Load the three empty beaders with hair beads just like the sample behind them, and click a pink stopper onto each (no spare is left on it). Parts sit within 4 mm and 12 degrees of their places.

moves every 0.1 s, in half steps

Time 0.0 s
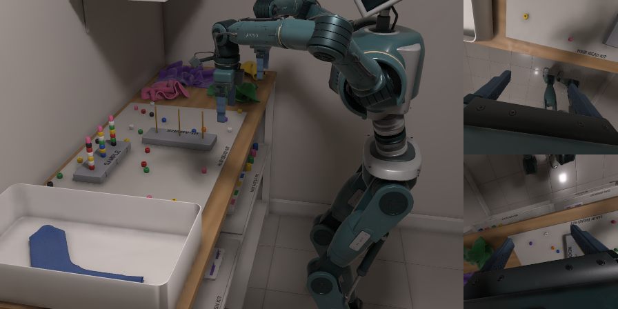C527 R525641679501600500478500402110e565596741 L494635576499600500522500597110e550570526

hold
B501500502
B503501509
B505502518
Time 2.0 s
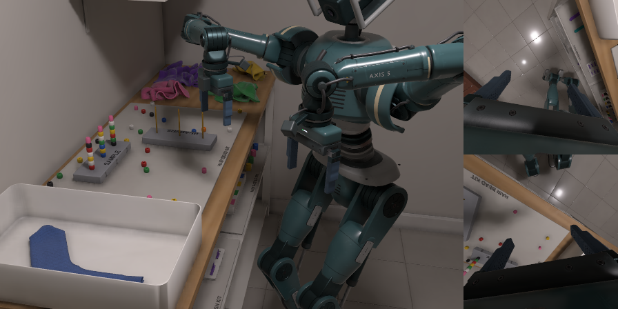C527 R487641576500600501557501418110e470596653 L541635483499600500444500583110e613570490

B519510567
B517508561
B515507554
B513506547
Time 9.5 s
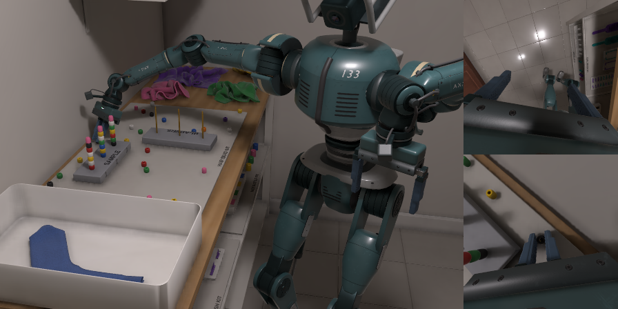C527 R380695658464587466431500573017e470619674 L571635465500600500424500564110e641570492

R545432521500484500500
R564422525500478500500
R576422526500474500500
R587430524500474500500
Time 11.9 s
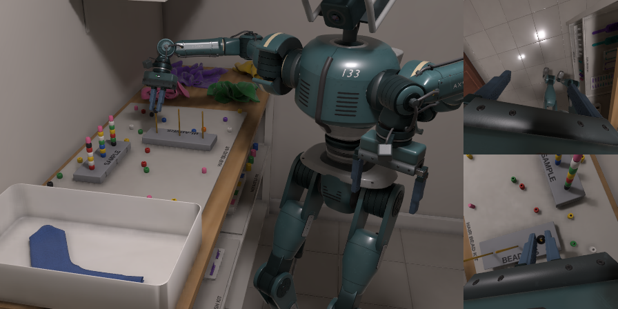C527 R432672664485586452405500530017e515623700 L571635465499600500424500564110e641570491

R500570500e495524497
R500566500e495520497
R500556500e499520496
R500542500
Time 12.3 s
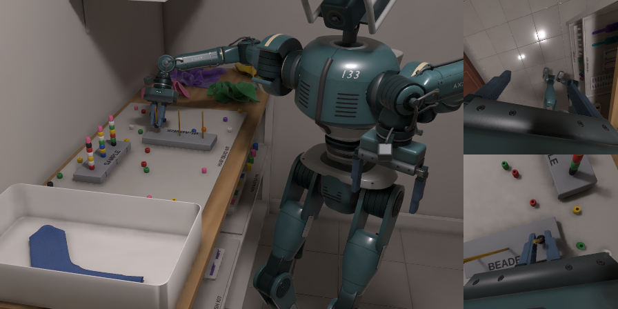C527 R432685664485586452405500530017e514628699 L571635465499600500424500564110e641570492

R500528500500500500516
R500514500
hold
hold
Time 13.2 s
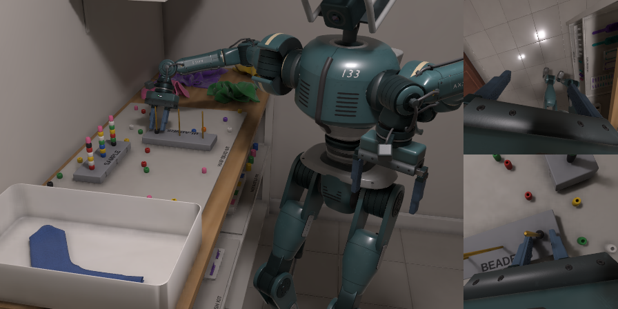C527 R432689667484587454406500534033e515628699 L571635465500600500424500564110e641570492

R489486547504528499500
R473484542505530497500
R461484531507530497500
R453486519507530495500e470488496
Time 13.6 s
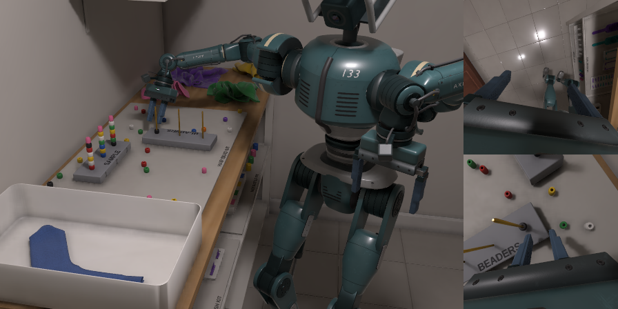C527 R428686676477589461414500551033e515624699 L571635465499600500424500564110e641570492

R451490512505532495500
R449498508505530497500
R452510505505530497500
R465522501505526495500
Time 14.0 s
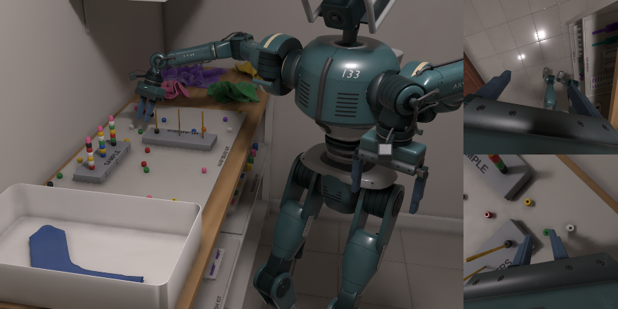C527 R416686678471592472430500572033e506622698 L571635465499600500424500564110e641570492

R480528500503522496500
R491526502502516498500
R498516502502510498500
R500508500
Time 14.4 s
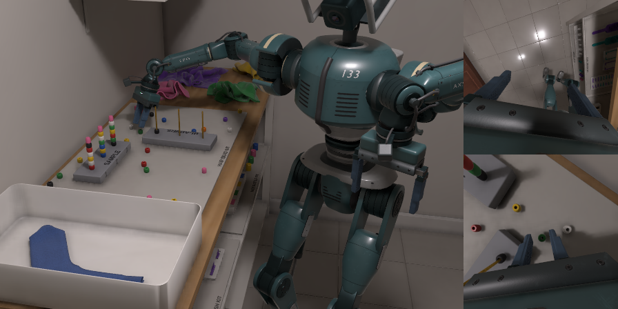C527 R414691678470593477440500580033e503621697 L571635465499600500424500564110e641570492

hold
hold
hold
R502520500
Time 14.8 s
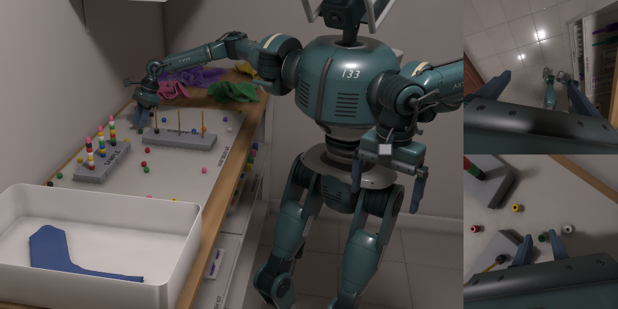C527 R414692678470593478440500580033e503621697 L571635465499600500424500564110e641570492

R502538500e495514497
R500532498e495514497
R498516500500500500474e498510498
hold
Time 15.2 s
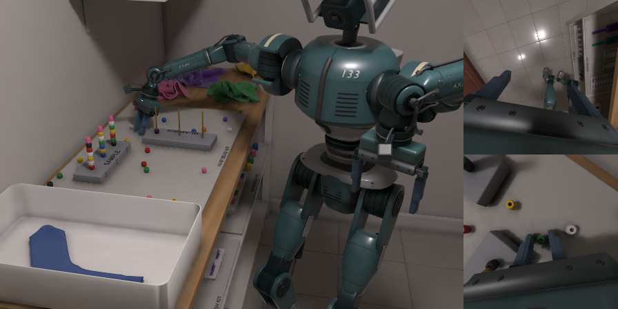C527 R414697678470593478440500580025e502624696 L571635465499600500424500564110e641570492

R502500500
hold
hold
hold
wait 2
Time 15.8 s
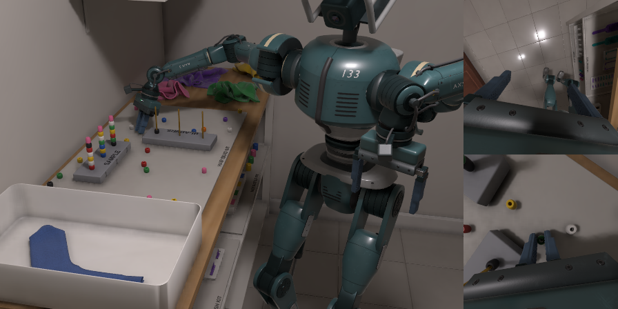C527 R414697678470593478440500580016e502624696 L571635465500600500424500564110e641570492

R505482503500494500500
R513462505500486500500
R522448502500476502500
R527442499500468500500
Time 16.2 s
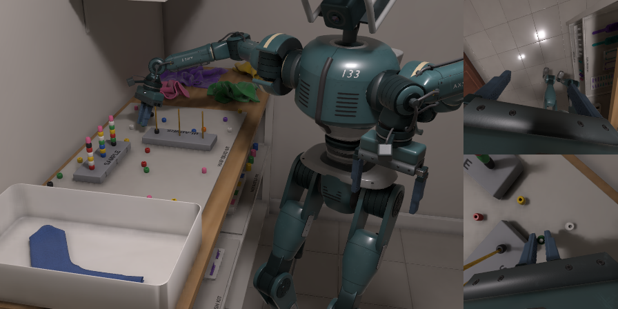C527 R418689679473593474430500571016e505622697 L571635465499600500424500564110e641570492

R530440494500466500500
R531440490500464500500e521492506
R533442486500464500500e515494505
R534444484500464500500e513490505
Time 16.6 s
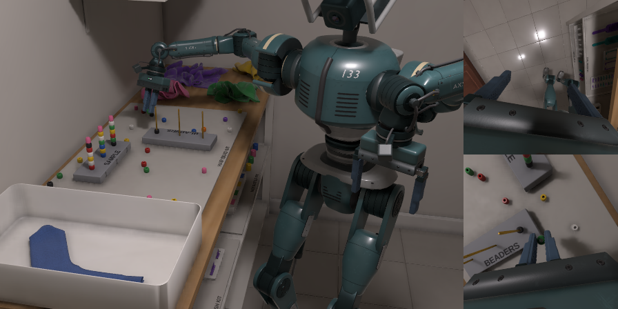C527 R424675677481593468413499550016e510620699 L571635465500600500424500564110e641570492

R537446481500464500500e511488504
R535448477500466498500e514492503
R531456478500470498500
R525466478500474500500
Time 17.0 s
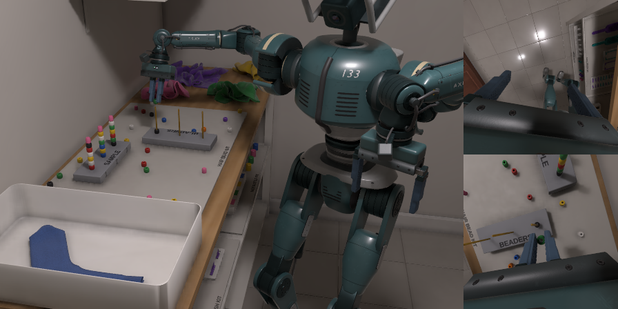C527 R431666672489593465404500529016e512617699 L571634465499600500424500564110e641570492

R516480481500482500500
R507488485498490500500
R504496493498494500500
R500498498
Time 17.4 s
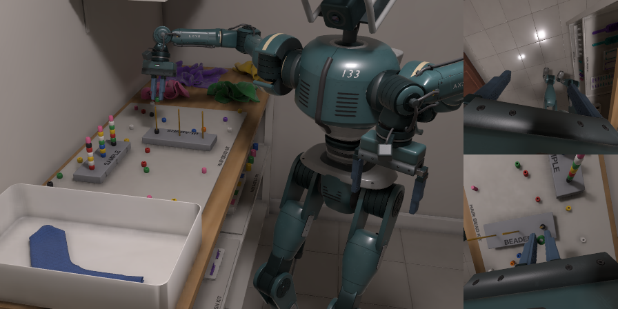C527 R433662669492593463402500520016e512617700 L571635465500600500424500564110e641570492

hold
hold
R494504478
R488508459
R492510468
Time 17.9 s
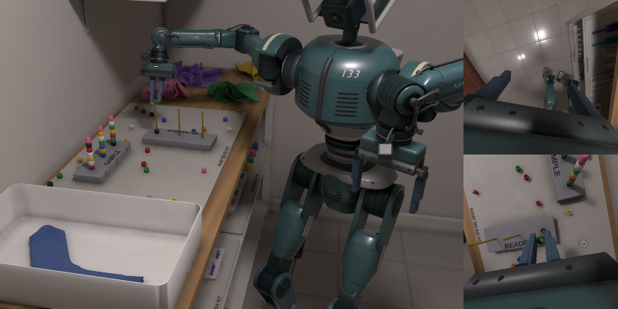C527 R432663665492593463402500520016e510616699 L571635465499600500424500564110e641570492

R498514489
R500518500
R500524502
R500532500
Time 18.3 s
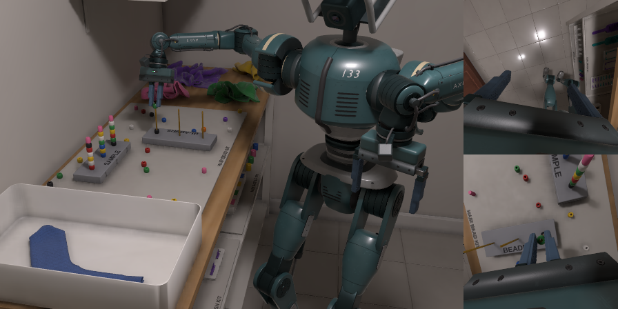C527 R432666664492593463402500520016e510617699 L571635465499600500424500564110e641570492

R500538500e498512500
R500548500e498516498
R500558500e498518498
R498556500
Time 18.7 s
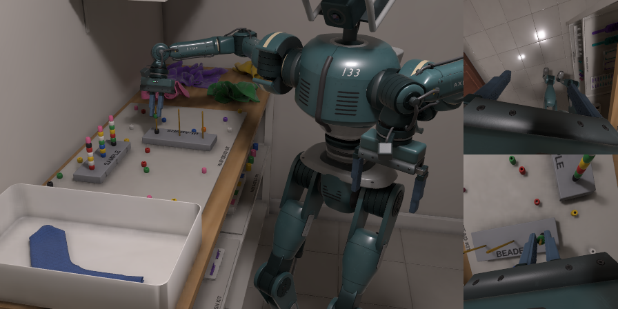C527 R432677664492593463402500520016e510620699 L571634465499600500424500564110e641569491

R500550500
R500534500
R500522500500500500517
R500510500
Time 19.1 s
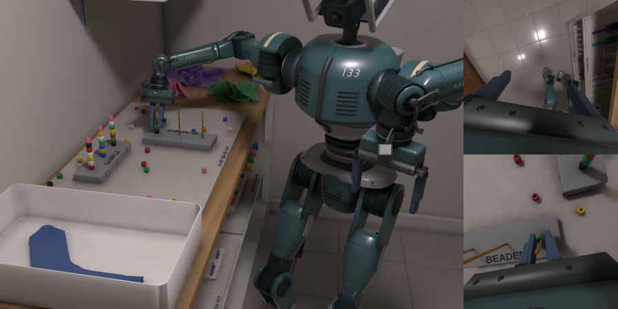C527 R432686664492593463402500520022e509621698 L571635465499600500424500564110e641569491

hold
hold
hold
hold
R499476504500506500500
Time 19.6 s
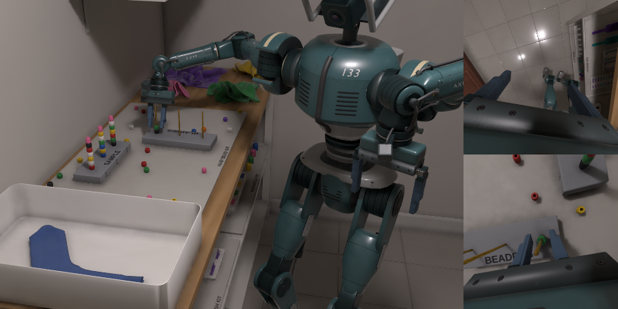C527 R432686664492593463402500520033e509621698 L571635465499600500424500564110e641569491

R499448506500512500500
R496424487500520500500e509486504
R492418460500528500500
R485448432500530500500
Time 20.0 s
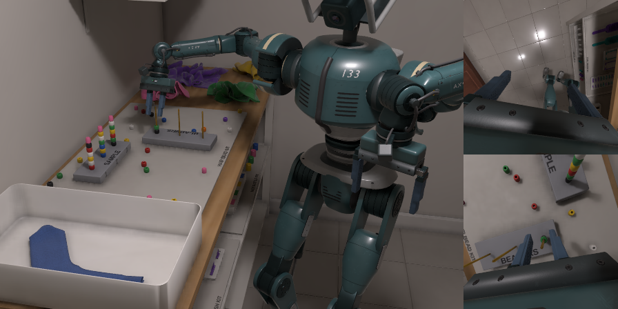C527 R431672660487593465406500534033e511618699 L571635465500600500424500564110e641570492

R479490414500530498500
R479540420500532498500e464498489
R484576438498532500500
R488582459498528502500
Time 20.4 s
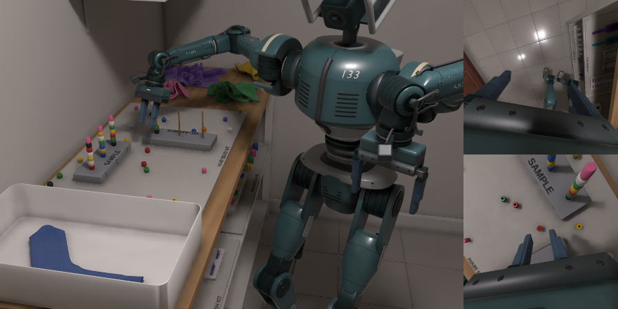C527 R427678644480593469417500555033e503616697 L571635465500600500424500564110e641570492

R493574474500522500500
R496556487500516500500
R499536496500512500500
R500516500
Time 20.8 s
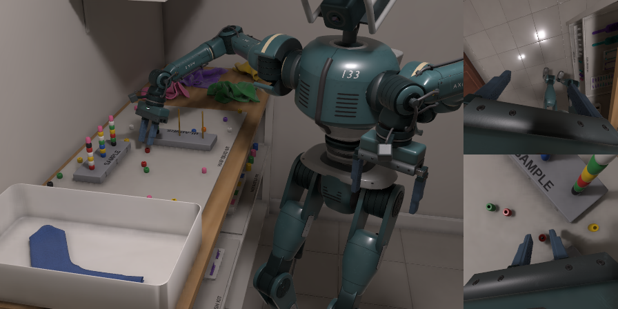C527 R426690640476593472424500565033e499616695 L571635465500600500424500564110e641570492

R500504500
hold
hold
R500522502e498510500 Le500498500
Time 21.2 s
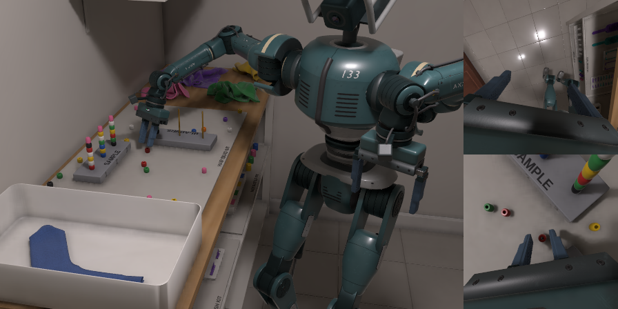C527 R426692640475593472425500566033e498615695 L571635465499600500424500564110e641570492

R499540504
R498532502
R500518500500500502474
hold
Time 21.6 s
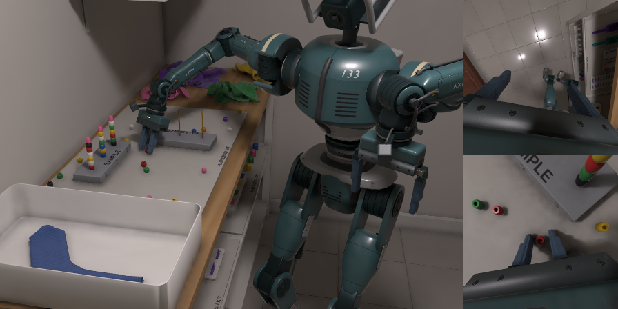C527 R426698641475593472425500566026e497617694 L571635465499600500424500564110e641570492

R502500500
R500498500
hold
hold
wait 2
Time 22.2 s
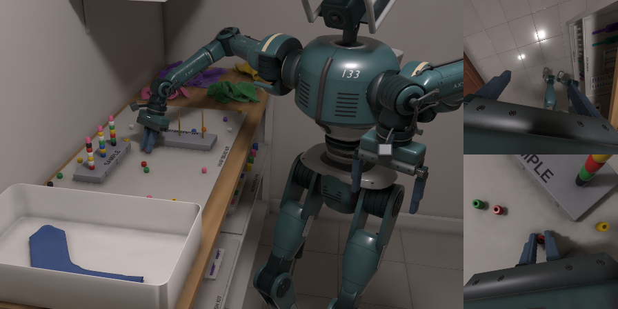C527 R426698641475593472425500566016e497617695 L571635465500600500424500564110e641570492

R502474502500494500500
R503444507500488500500
R507420516500480498500e528498512
R509406524500472498500e532502513
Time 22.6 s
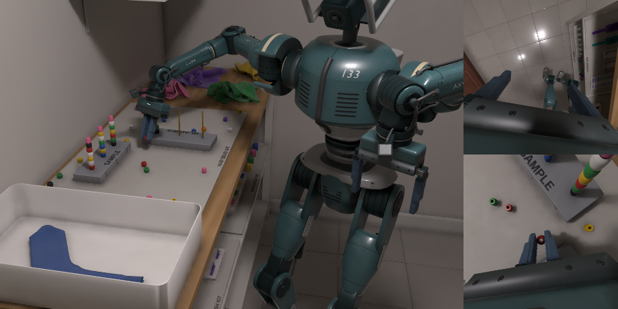C527 R426687642478593470420500560016e501616696 L571635465499600500424500564110e641570492

R511402539500468500500e534500513
R512408551500468500500e531500510
R515420566500468500500
R517434577500470500500
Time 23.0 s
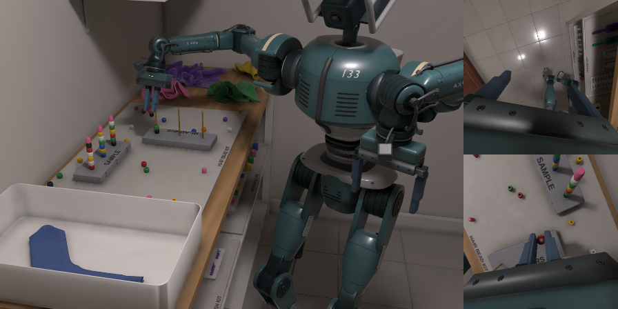C527 R429667653485593465408500538016e508616698 L571634465499600500424500564110e641570492

R519460577500472498500
R516484571500476500500
R511502549500484500500
R507510528502490500500
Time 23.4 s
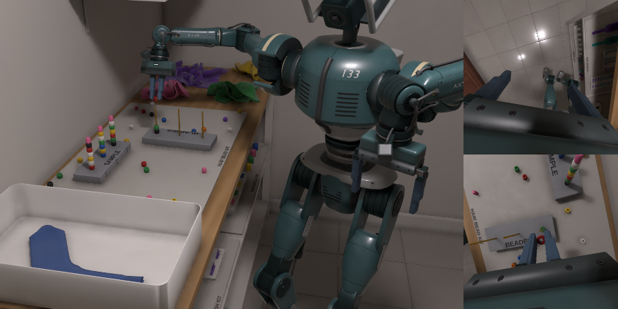C527 R433662668492593463402500521016e512615699 L571635465499600500424500564110e641570492

R502508511
R501504504
hold
R500500500
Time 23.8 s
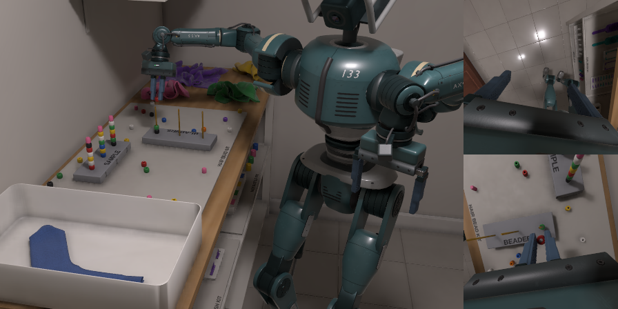C527 R433663669492593464402500520016e512615699 L571635465499600500424500564110e641570492

R499500496e494506499
R495502476e488506498
R491506462e486504497 Le500504500
R495510473
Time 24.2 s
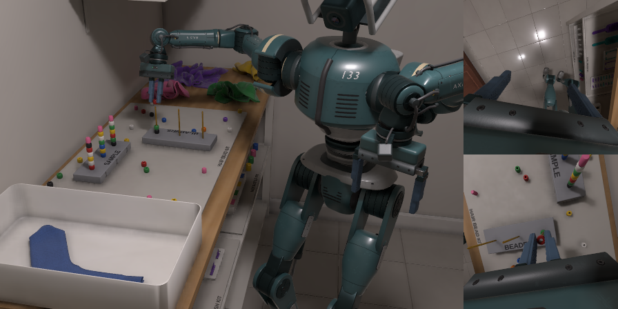C527 R432663664493593464402500520016e510616699 L571635465500600500424500565110e641571492

R498512489
R500518500
R500526500
R500536500
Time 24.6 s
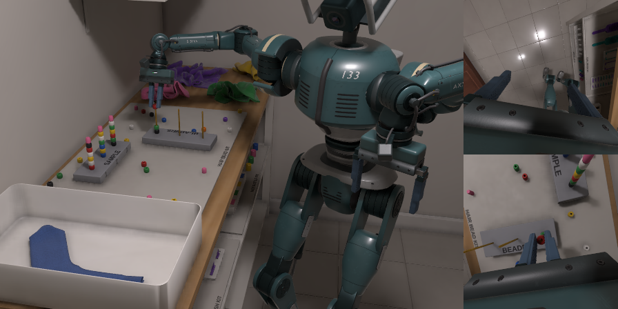C527 R432668664492593464402500520016e510617699 L571635465499600500424500564110e641571492

R500546500
R500556500
R498556500e496520497
R498544500e496518497
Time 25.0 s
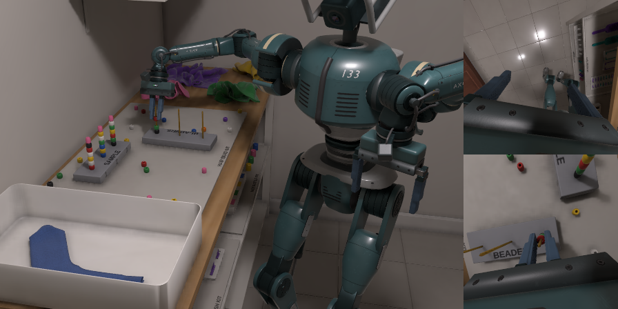C527 R432680664493593463402500520016e510620699 L571634465499600500424500564110e641570492

R500530500500500500517
hold
R500504500
hold
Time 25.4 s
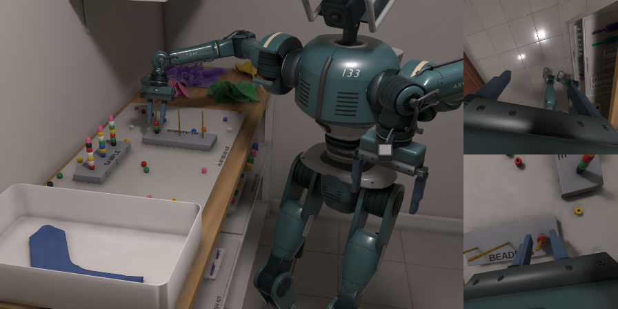C527 R432683664493593463402500520033e509621698 L571635465499600500424500564110e641570491

hold
hold
R502474500500502500500
R502446498500504500500
R491424484500508500500
